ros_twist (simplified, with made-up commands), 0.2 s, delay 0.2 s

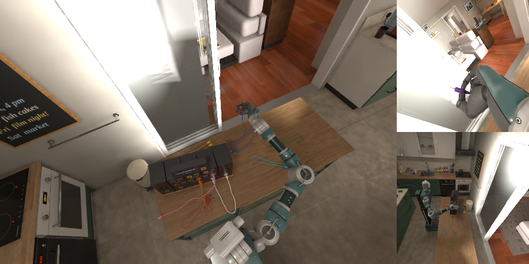R 729 -397 1283, 79 56 -25, 56 -82 -7, 1, tips 18 34 106, 20 55 109, 6 45 63, -11 43 56, -22 42 51. Base. Camera 91 9 2213, 53 -10 -84, -39 -91 -14

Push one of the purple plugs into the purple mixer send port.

twist: {linear: {x: -0.017, y: 0.008, z: 0.236}, angular: {x: 0.19, y: -0.36, z: 0.21}}
gripper: {position: 0.000}
thumb: {thumb_x: 0.000, thumb_y: 0.000, thumb_z: 0.000}
index: {index_x: 0.000, index_y: 0.000, index_z: 0.000}
middle: {middle_x: 0.000, middle_y: 0.000, middle_z: 0.000}
ring: {ring_x: 0.000, ring_y: 0.000, ring_z: 0.000}
little: {little_x: 0.000, little_y: 0.000, little_z: 0.000}
cmd_vel: {linear: {x: 0.000, y: 0.000}, angular: {z: 0.00}}
